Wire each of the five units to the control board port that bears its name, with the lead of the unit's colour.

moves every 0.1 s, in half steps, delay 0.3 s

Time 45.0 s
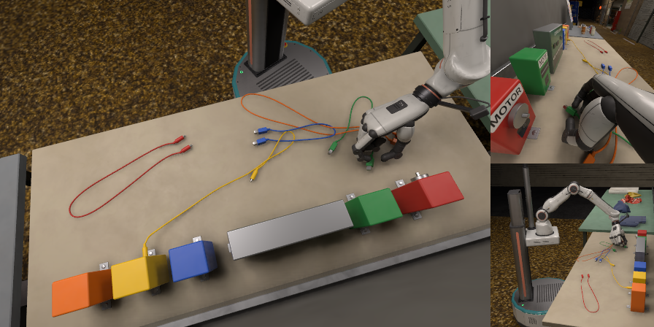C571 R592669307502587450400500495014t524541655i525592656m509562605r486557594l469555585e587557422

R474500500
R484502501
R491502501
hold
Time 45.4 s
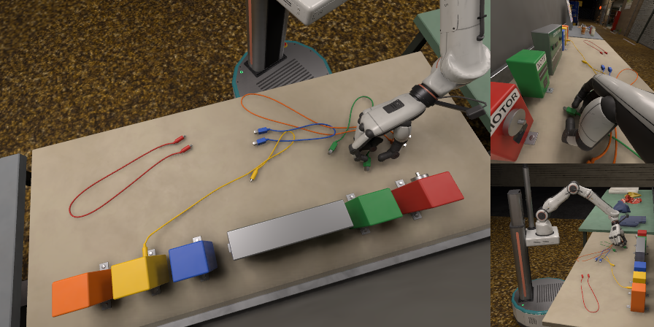C571 R588668307502587450400500495014t524541655i525592656m509562605r486557594l469555585e585556422

hold
R499498503
R504498502
R518492498
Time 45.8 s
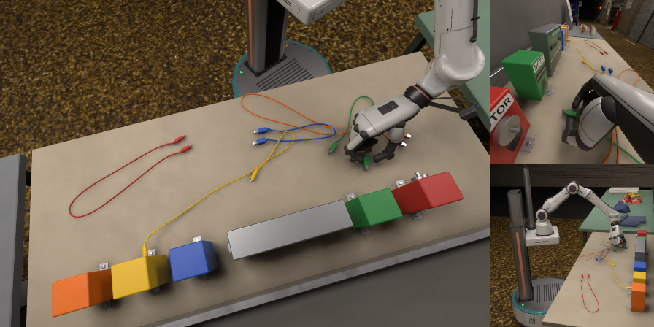C571 R586669307502587450400500495014t524541655i525592656m509562605r486557594l469555585e584555422

R528488497
R522496498
R507504500
R498508501
R497504502
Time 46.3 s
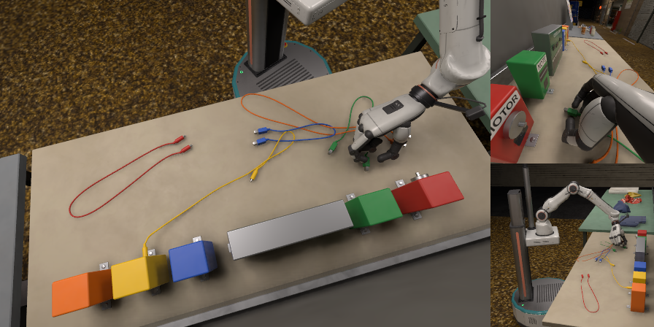C571 R590668306502587450400500495014t524541655i525592656m509562605r486557594l469555585e586557422

R494502501
R491498501
R488498500
R487500501
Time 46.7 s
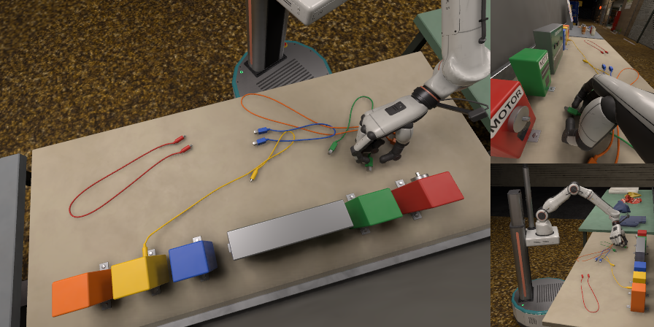C571 R590669306502587450400500495014t524541655i525592656m509562605r486557594l469555585e586557421

R487500501
R487500501
R487502501
R485502502
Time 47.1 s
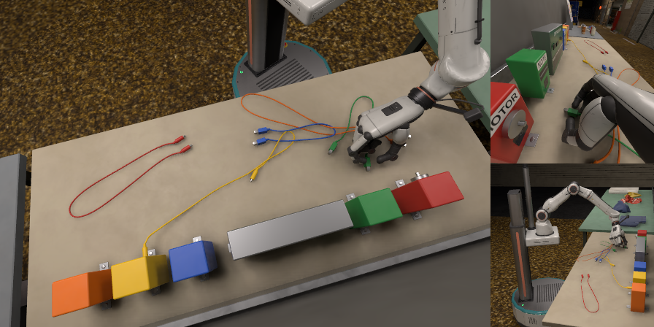C571 R588669306502587450400500495014t524541655i525592656m509562605r486557594l469555585e585557421

R480500503
R479498501
R487498501
hold
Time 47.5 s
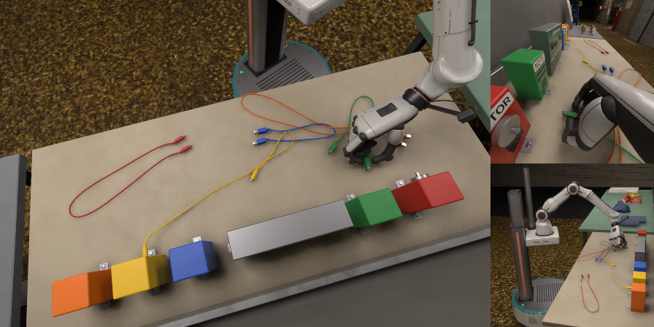C571 R585670306502587450400500495014t524541655i525592656m509562605r486557594l469555585e584556421

hold
hold
hold
hold
